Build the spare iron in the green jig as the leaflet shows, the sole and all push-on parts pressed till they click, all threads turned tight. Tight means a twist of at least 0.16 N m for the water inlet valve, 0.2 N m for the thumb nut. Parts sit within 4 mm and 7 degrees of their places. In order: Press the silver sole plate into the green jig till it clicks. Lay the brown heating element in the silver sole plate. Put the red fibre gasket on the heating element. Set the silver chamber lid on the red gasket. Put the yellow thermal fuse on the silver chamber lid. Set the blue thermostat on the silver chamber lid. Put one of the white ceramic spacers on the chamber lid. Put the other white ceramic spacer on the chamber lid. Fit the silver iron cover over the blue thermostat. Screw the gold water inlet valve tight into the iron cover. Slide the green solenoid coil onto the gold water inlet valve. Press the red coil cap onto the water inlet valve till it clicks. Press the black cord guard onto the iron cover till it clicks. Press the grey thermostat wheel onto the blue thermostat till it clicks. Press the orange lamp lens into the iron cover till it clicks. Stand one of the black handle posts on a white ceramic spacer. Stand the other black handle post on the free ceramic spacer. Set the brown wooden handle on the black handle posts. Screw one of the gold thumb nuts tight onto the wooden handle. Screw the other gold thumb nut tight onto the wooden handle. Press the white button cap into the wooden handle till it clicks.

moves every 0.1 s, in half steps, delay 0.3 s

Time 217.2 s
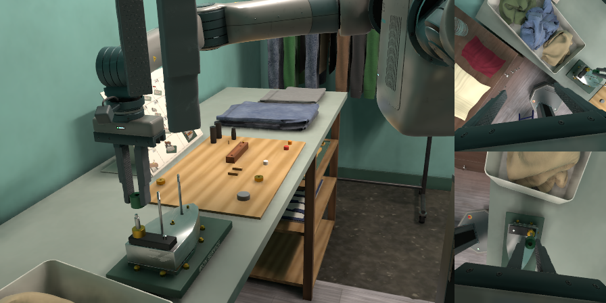C521 R451601450500600500407500536025e488524527 L484526349500600500459500591128e545492301

R501522502
R503522503498500499500
R502520501
R501512502
hold
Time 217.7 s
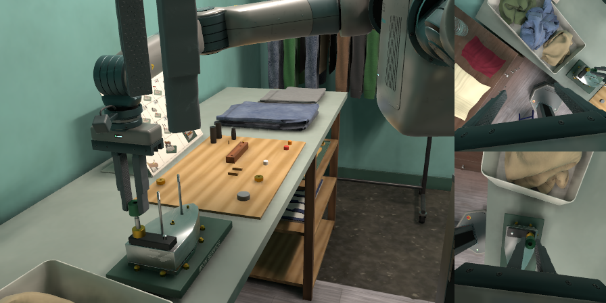C521 R450605450500600500407500536025e488526525 L484526349500600500459500591128e545492301

hold
hold
R504510501
R504520501
R504528501
R501524502
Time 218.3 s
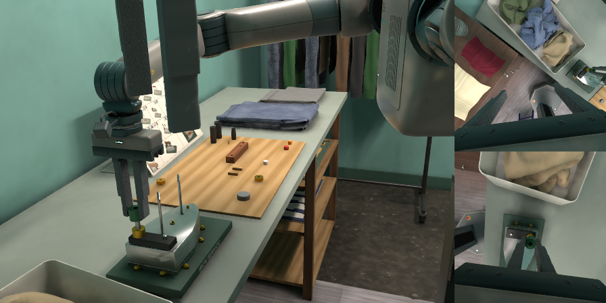C521 R450607450500600500407500536025e489528526 L484526349500600500459500591128e545492301

R501516502
hold
hold
hold
R504498501500500500514
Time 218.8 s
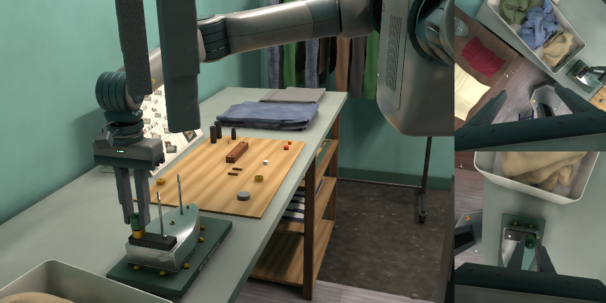C521 R450612450500600500407500536025e489531525 L484526349500600500459500591128e545492301

hold
hold
hold
hold
hold
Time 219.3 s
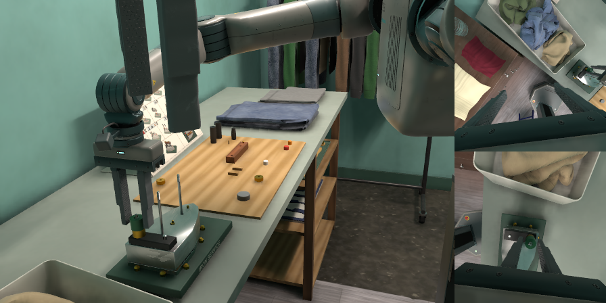C521 R451612450500600500407500536039e489531525 L484526349500600500459500591128e545492301

R502480501
R501460502
R501428502
R503410503500500500495
R504404509
R508414517
R515438537
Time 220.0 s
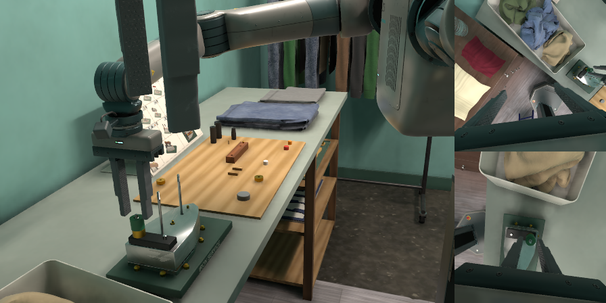C521 R450603450500600500407500536037e488526526 L484526349500600500459500591128e545492301

R525464559
R538486589
R548498615
R556504636
R563508648
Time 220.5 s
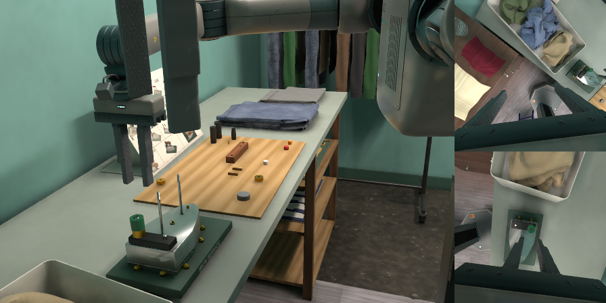C521 R453591456500600500407500536034e488519532 L484526349500600500459500591128e545492301

R570512654
R572518654
R572526654e575508643
R575532653
R575536651
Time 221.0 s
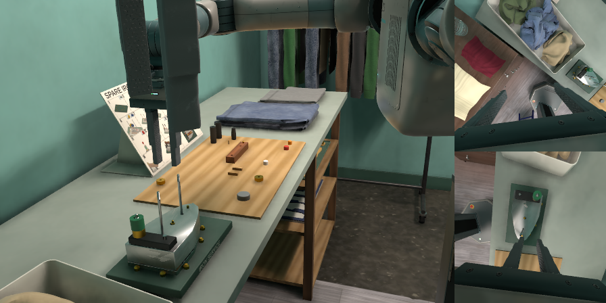C521 R465593484500600499407500536034e496519560 L484526349500600500459500591128e546492301

R577538650
R578538648
R580538646
R581538644e627510605
R581538644e633504596
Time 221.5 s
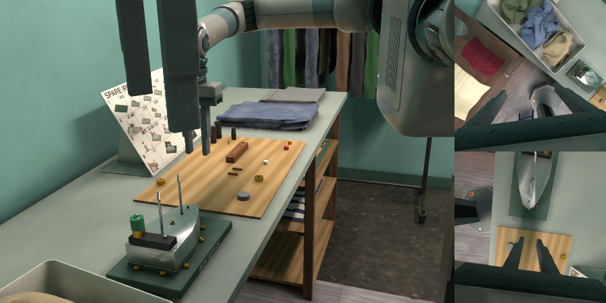C521 R481601518500600499407500536034e519523594 L484526349500600500459500591128e546493301

R583538643e640500588
R585538643
R586538641
R588538640
R589538638
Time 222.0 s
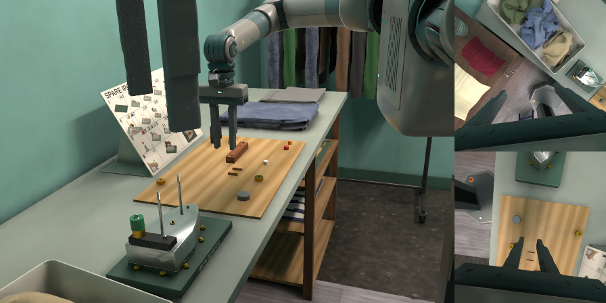C521 R498609548500600499407500536034e548524615 L484526349500600500459500591128e545493301

R591538639502500501500
R591538637
R594538635
R596538636
R596538634
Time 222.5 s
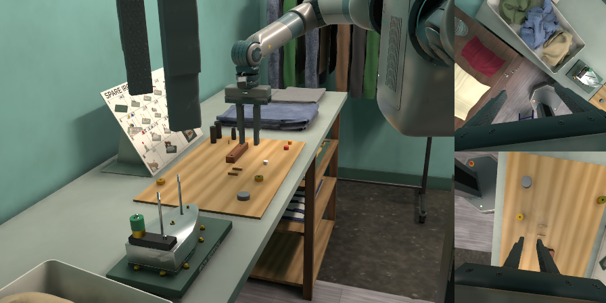C521 R517617576500600499407500536034e582523625 L484526349500600500459500591128e545492301

R595536630
R591534622e602480490 Le498498501
R583530607
R570524587
R551518564
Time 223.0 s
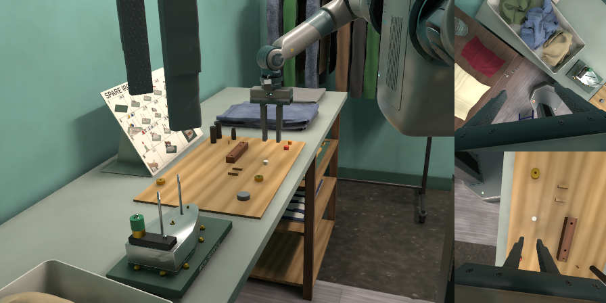C521 R536625604500600500407500536034e608518625 L484526349500600500459500591128e545492301

R534512542
R519504522
R508500508
hold
hold
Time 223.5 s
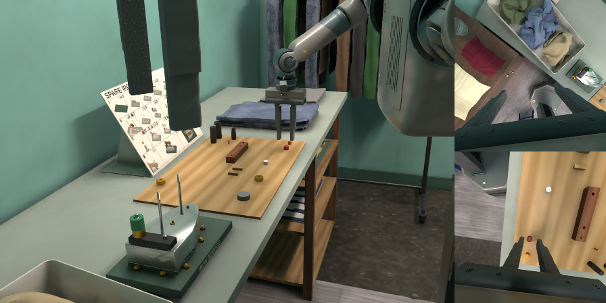C521 R546629617500600500407500536034e617516623 L484526349500600500459500591128e545492301

hold
hold
R501500498
R501500496
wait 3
R501510498
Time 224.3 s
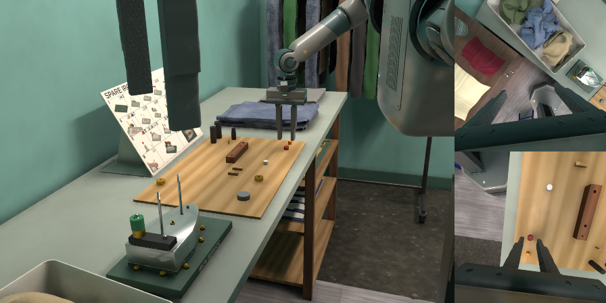C521 R546630617500600500407500536034e617516623 L484526349500600500459500591128e545492301

R501524498
R502536501
R502540501
R502534499
R502526499
hold
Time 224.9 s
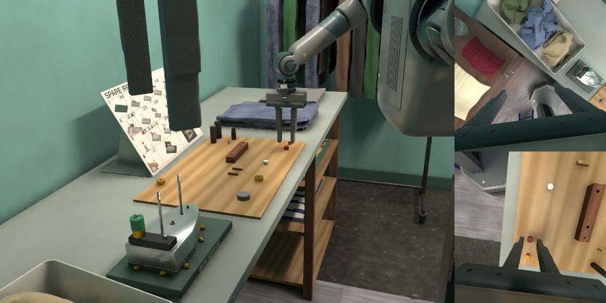C521 R546634617500600500407500536034e614517624 L484526349500600500459500591128e545492301

hold
hold
R500498500500500500473
hold
hold
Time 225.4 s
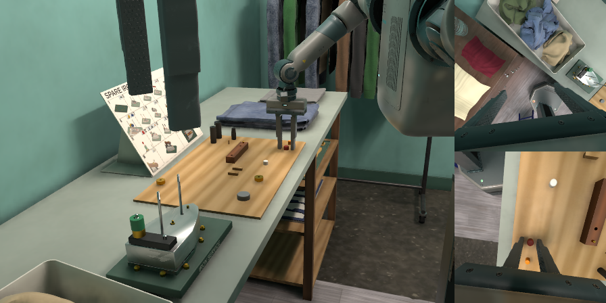C521 R547638617500600500407500536034e612517624 L484526349500600500459500591128e545492301

hold
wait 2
R502486499
R501470498
R496450493
R490440483
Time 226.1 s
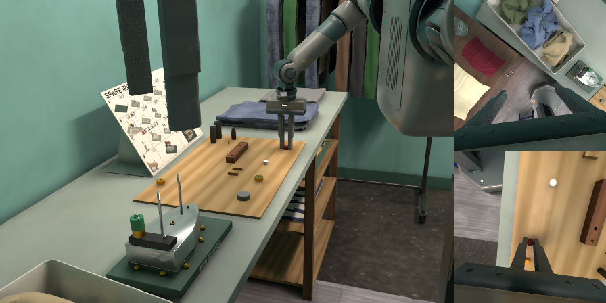C521 R546638617500600500407500536017e612517624 L484526349500600500459500591128e545492301

R475442462
R456452440
R433460411
R418462391
R410462374
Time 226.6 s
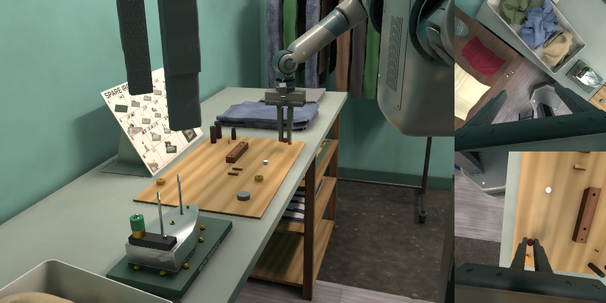C521 R544628613500600500407500536017e614516624 L484526349500600500459500591128e545492301

R406460367
R407460363
R407460363e351520491
R409460361
R411460362
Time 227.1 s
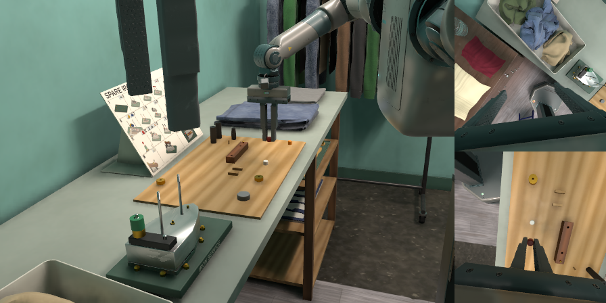C521 R528621593500600500407500536017e598520625 L484526349500600500459500591128e545492301

R414460359
R415460357
R417462357e335500435
R417460357
R419460356
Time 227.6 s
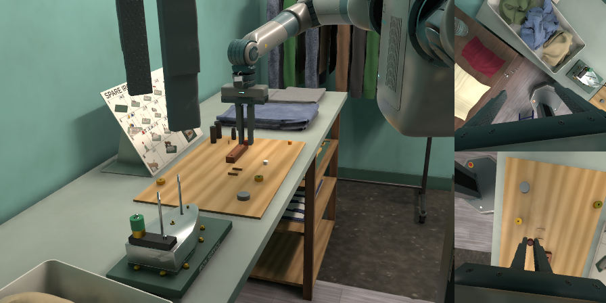C521 R507612561500600500407500536017e560524619 L484526349500600500459500591128e545492301

R420460354
R422460352
R424460353e368492383
R426462351e378488378
R426460351e388484372
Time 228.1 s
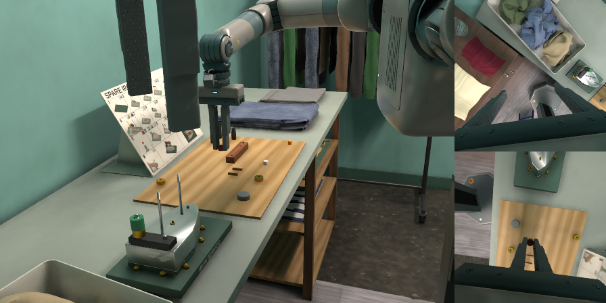C521 R489605531501600500407500537017e528524601 L484526349500600500459500591128e545492301

R429460350e396482364
R431460351
R433466349
R434472347
R436482346
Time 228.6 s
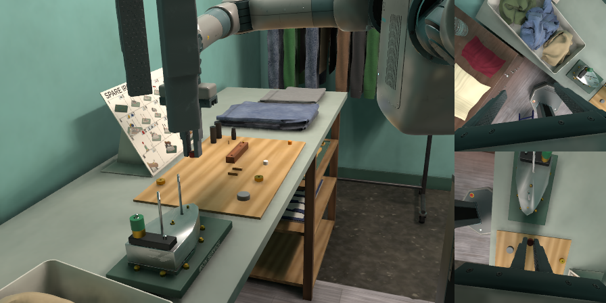C521 R472597500501600501407501536017e504520575 L484526349500600500459500591128e546492301

R438490346
R444498356
R450506370
R461520400
R473534431
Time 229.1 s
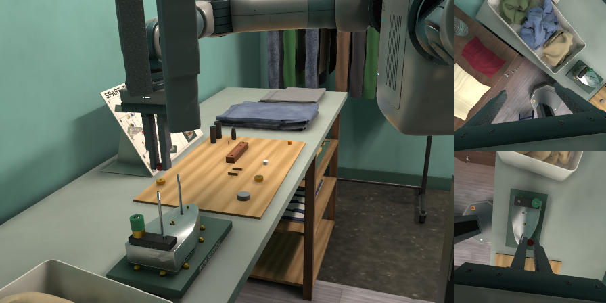C521 R458593468501600501407501537017e491520543 L484526349500600500459500591128e546492301

R486540461
R493536481
R499524496
hold
hold
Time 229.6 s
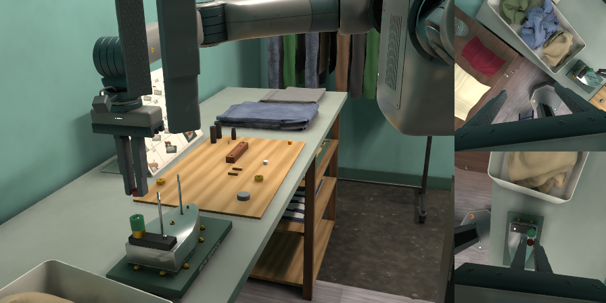C521 R451598450501600500407500536017e488524527 L484526349500600500459500591128e545492301

hold
hold
R501498502
R502500501
R501508498
R500518494
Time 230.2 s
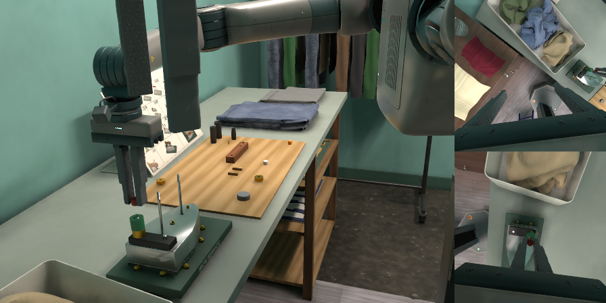C521 R451600450500600500407500536017e488525526 L484526349500600500459500591128e546492301

R500520494
R501518496
R502516501
R501514502
R501514502
R501512502
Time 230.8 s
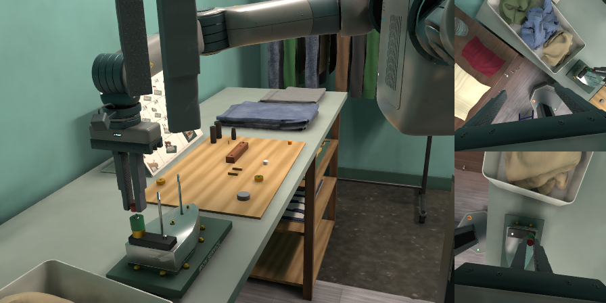C521 R450604449500600500407500536017e488527525 L484526349500600500459500591128e546492301

R502510501
hold
hold
hold
R501504502
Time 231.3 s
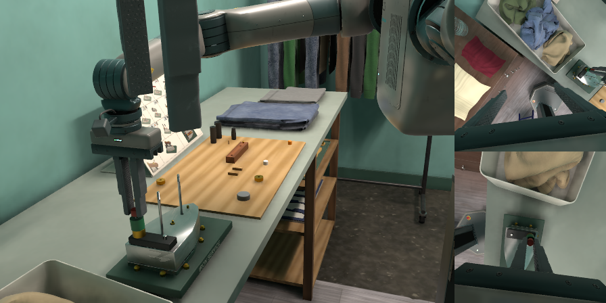C521 R450606449500600500407500536017e488528524 L484526349500600500459500591128e546492301

R503502505
R504500507
R504500507
hold
R505502505
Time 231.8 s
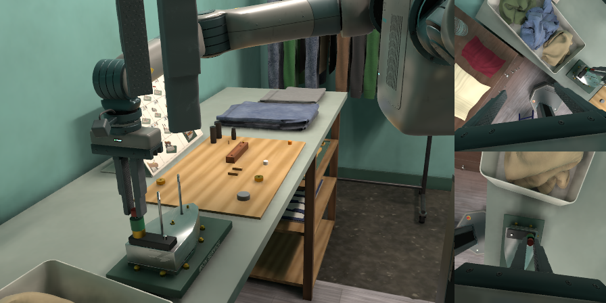C521 R450606449500600500407500536017e488528525 L484526349500600500459500591128e545492301

R503504505
R501504502
R502504501
hold
hold
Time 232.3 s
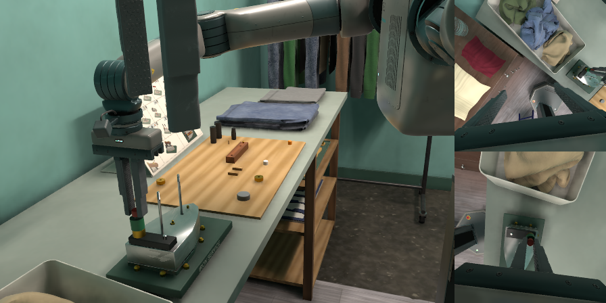C521 R450607450500600500407500536017e489528525 L484526349500600500459500591128e546492301

hold
hold
hold
R503498503
R505498505
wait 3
R503506503
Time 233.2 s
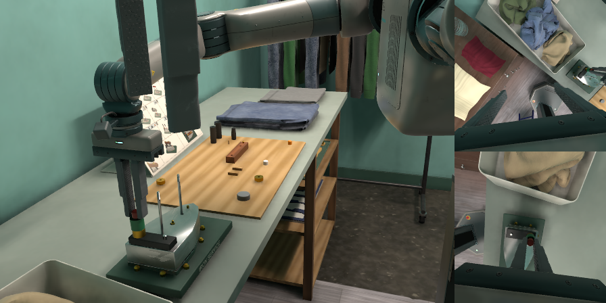C521 R451607450500600500407500536017e489528526 L484526349500600500459500591128e546492301

R503516503
R503522503
R503528503
R503530505
R503528505
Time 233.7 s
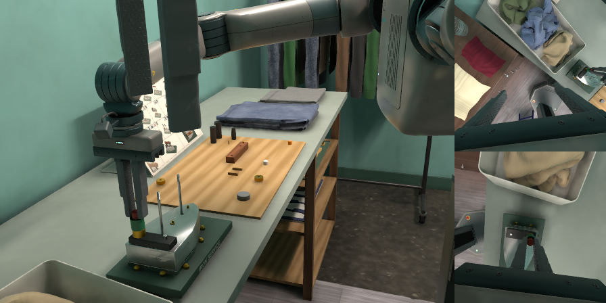C521 R451607450500600500407500536017e489529526 L484526349500600500459500591128e546492301

R502516507
R502504507
R502496507
R503488505
hold
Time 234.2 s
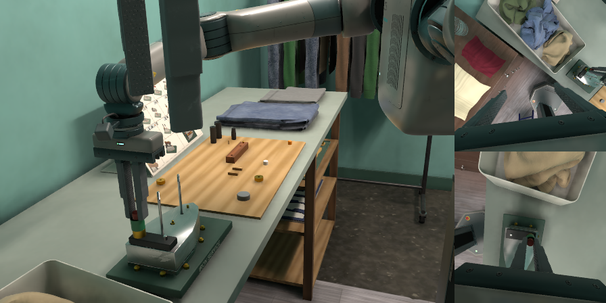C521 R451608449500600499407500536017e489529525 L484526349500600500459500591128e545492301

hold
R503488503
hold
hold
hold
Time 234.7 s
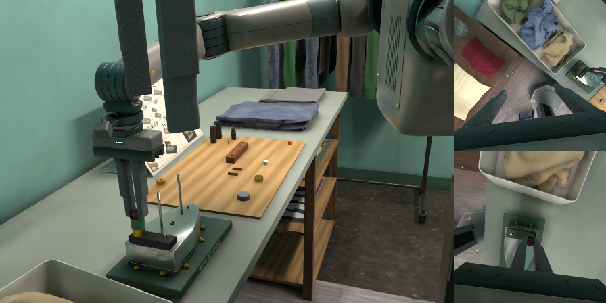C521 R451607450500600500407500536017e489529526 L484526349500600500459500591128e546492301

hold
R501498502
R501500502499500502513
hold
R503500503500500500500
hold
R504500501
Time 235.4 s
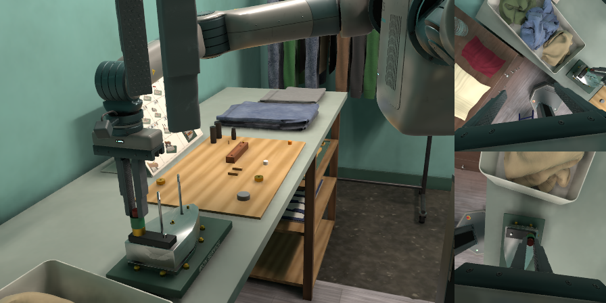C521 R451607450500600500407500536030e489528526 L484526349500600500459500591128e546492301

hold
hold
R501480502
R501460502500500500504
R503434503
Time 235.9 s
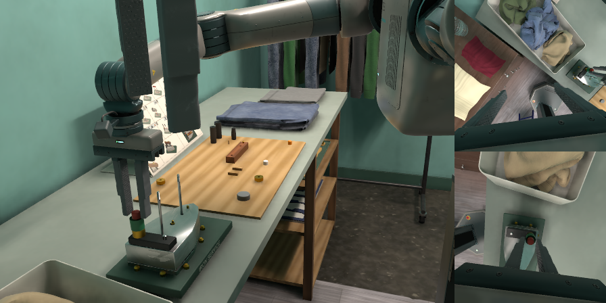C521 R451607450500600500407500536030e489528526 L484526349500600500459500591128e546492301

R504418507
R507424521
R510442538
R520468565
R524488594
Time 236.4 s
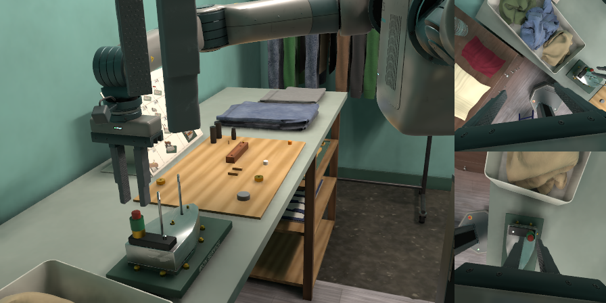C521 R451597450500600500407500536034e488522528 L484526349500600500459500591128e546492301

R532502625
R537508647
R541512660e546502645
R543514663e554500643
R544518665
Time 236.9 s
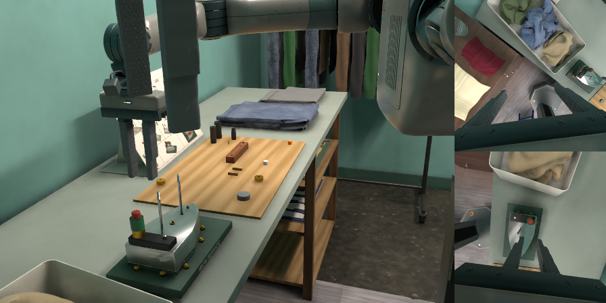C521 R455592467500600500407500536034e492520548 L484526349500600500459500591128e546492301

R544522665
R544522665
R544524665
R542524665
R542526665
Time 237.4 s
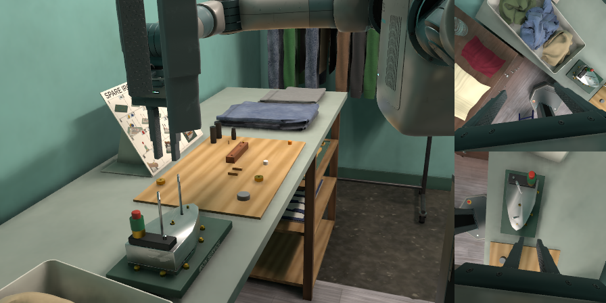C521 R463596501500600500407500536034e506521578 L484526349500600500459500591128e546492301

R542526665e607504604
R542524665e611498596
R542522665
R544524665
R543524663
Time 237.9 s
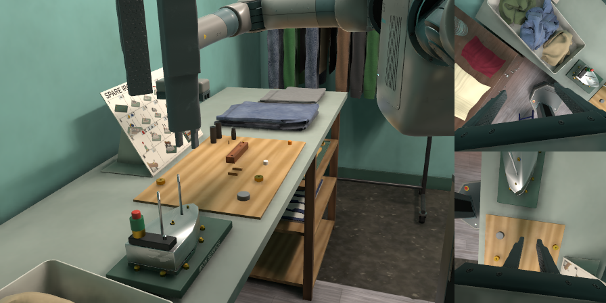C521 R472601535500600500407500536034e528522602 L484526349500600500459500591128e546492301

R542524665
R542524665e603500549
R542524665e599498541
R543524663e594492536
R543524663
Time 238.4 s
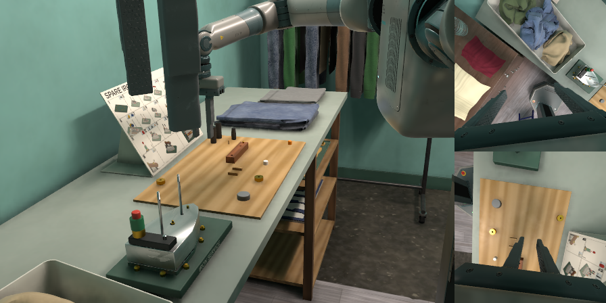C521 R481606569500600499407500536034e552523617 L484526349500600500459500591128e545493301

R543524663
R540524664
R542524665
R543524663
R541522660
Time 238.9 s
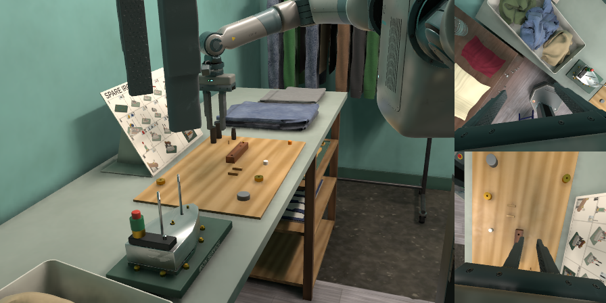C521 R489612603500600499407501536034e570522623 L484526349500600500459500591128e545493301

R541522654
R536522636e508502500
R530522612e501502498
R522522579e490502497
R513520551
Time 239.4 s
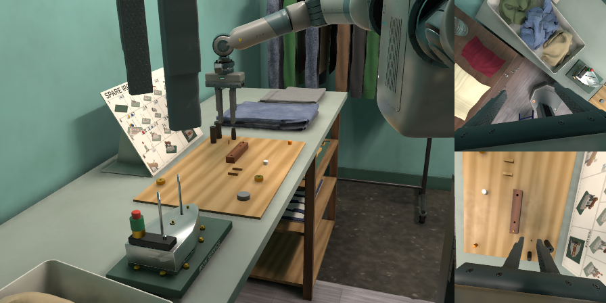C521 R497617633501600499407501536034e577523624 L484526349500600500459500591128e545493301

R508512525
hold
hold
R502498501
hold
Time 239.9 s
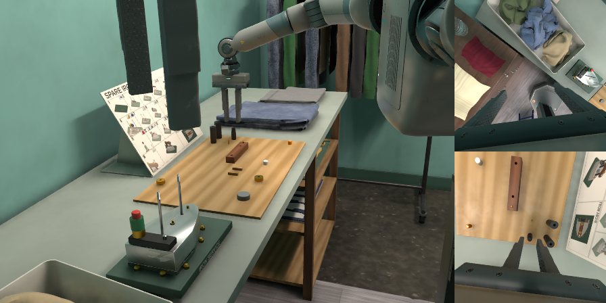C521 R501621650500600499407501536034e576524624 L484526349500600500459500591128e545492301

hold
R501510498
R503526497
R503546497
R503560497501500502500
R502562499
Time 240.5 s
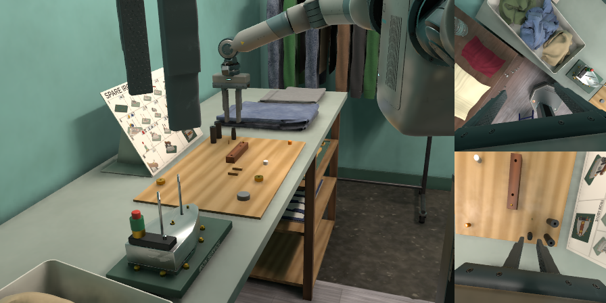C521 R501622650500600500407500536034e576524624 L484526349500600500459500591128e545492301

R502554501
R502540501
R502526499500500500500
R501512498
R502504499
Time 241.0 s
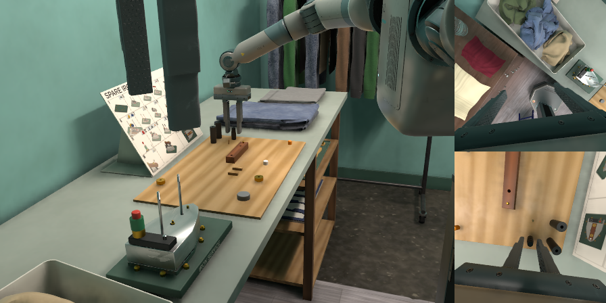C521 R501634650500600500407500536034e572529622 L484526349500600500459500591128e545492301

hold
R502498499500500500473
hold
hold
hold
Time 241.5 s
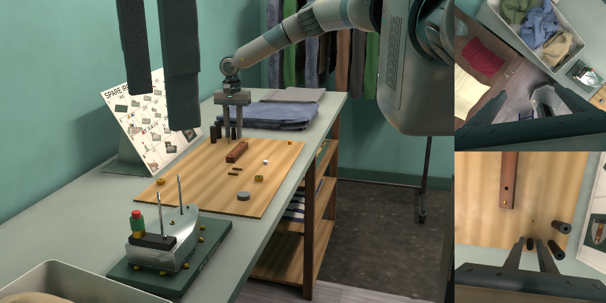C521 R501637650500600500407500536031e572530622 L484526349500600500459500591128e545492301

hold
hold
hold
hold
R501498496
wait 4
R502484499
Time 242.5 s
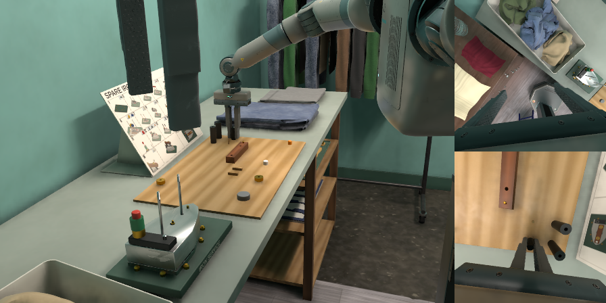C521 R501637650500600500407500536017e572530622 L484526349500600500459500591128e545492301

R501468498
R500450492
R499440481
R495442457
R490452431
R484460398
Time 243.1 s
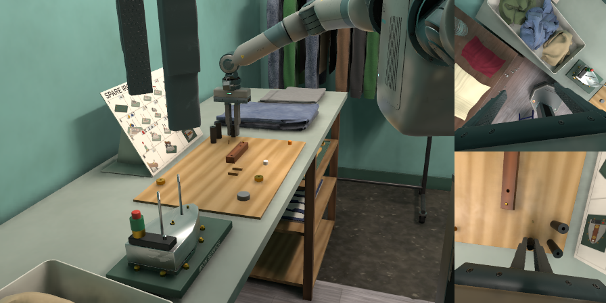C521 R501632649500600500407500537017e574527623 L484526349500600500459500591128e545492301

R481466372
R478464353
R476464344e480492497
R475464340e464490494
R476464338
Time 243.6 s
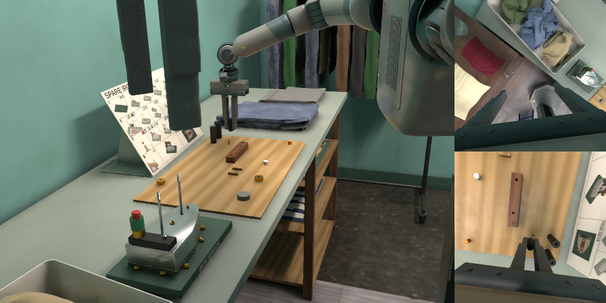C521 R498623631500600501407499536017e577524624 L484526349500600500459500591128e545492301

R476464338
R476464338
R475464340
R475464340
R475464340
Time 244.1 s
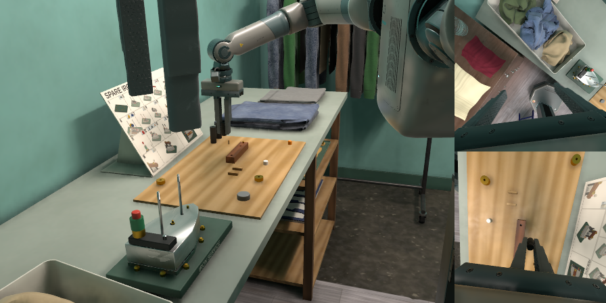C521 R492616598500600501407499536017e569523622 L484526349500600500459500591128e545493301

R475464340e396500457
R475464340e389498449
R478464338e387496442
R478464338e383496433
R478464338e380496422
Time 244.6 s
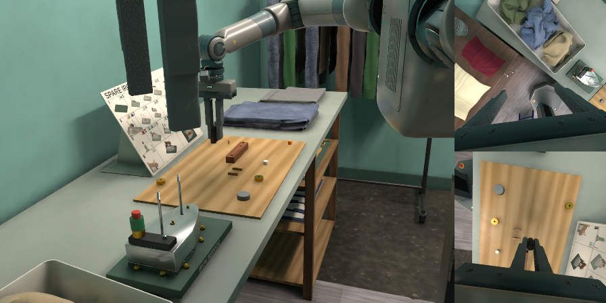C521 R486609565500600501407499537017e549523615 L484526349500600500459500591128e545492301

R475466340e379496411
R475464340e383494404
R475464340e386490394
R475464340
R477466340
